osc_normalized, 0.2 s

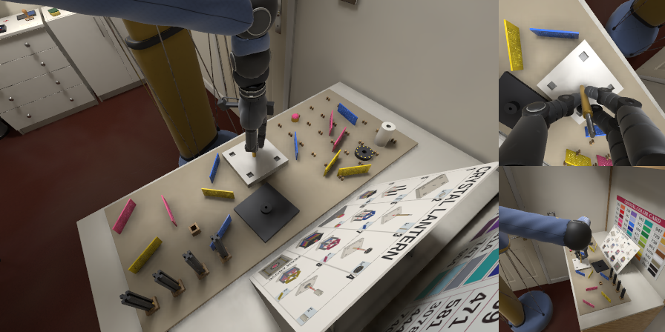R 656 -316 974, -5 4 -100, -44 90 6, 0, tips 0 -11 175, 15 14 178, -15 1 175. Base. Camera 952 -676 1472, -41 45 -79, 80 60 -7

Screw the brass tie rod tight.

[-0.004, -0.021, 0.000, -0.001, 0.002, -0.602, 0.99, 0.000, 0.000, 0.000, 0.000, 0.000, 0.000, 0.000, 0.000, 0.000, 0.000, 0.000, 0.000]
